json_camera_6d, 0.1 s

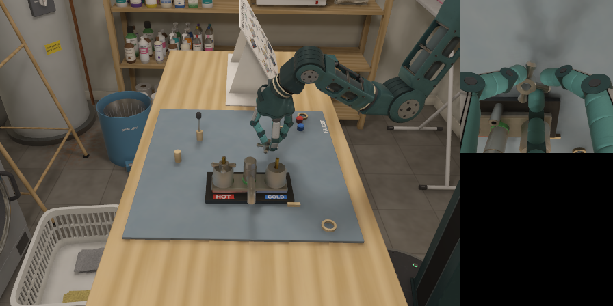R 110 -31 1067, -1 80 60, 87 30 -38, 19, tips 0 -20 152, 12 7 150, -17 10 152. Base. Camera 680, 1 -80 -60
{"arm": {"position": [0.110, -0.031, 1.067], "rotation": [0.488, -0.522, 0.700, 0.873, 0.302, -0.383], "gripper": 0.019, "thumb": [0.000, -0.020, 0.152], "index": [0.012, 0.007, 0.150], "middle": [-0.017, 0.010, 0.152]}, "base": [0.000, 0.000, 0.000]}

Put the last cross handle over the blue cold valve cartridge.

{"arm": {"position": [0.112, -0.036, 1.019], "rotation": [0.417, -0.542, 0.729, 0.909, 0.253, -0.332], "gripper": 0.003, "thumb": [0.000, -0.014, 0.150], "index": [0.009, 0.005, 0.149], "middle": [-0.009, 0.005, 0.149]}, "base": [0.000, 0.000, 0.000]}
